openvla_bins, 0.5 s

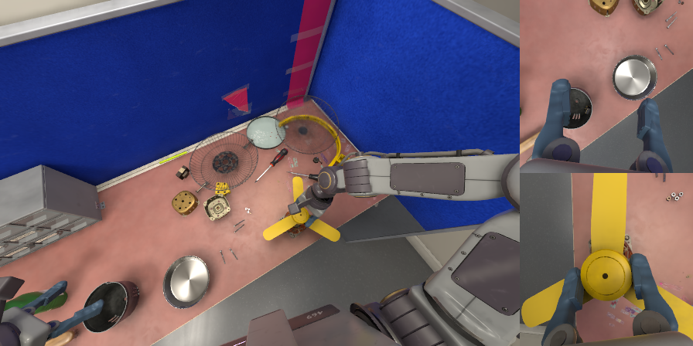R 125 127 540, -28 62 73, -69 -66 30, 49. L -351 241 339, 11 0 99, 93 36 -10, 72. Base. Head -17 66. Camera 715, 0 -41 -91

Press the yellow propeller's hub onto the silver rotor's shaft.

129 128 129 116 117 132 140 128 128 128 128 128 128 255 128 128 128 128 128
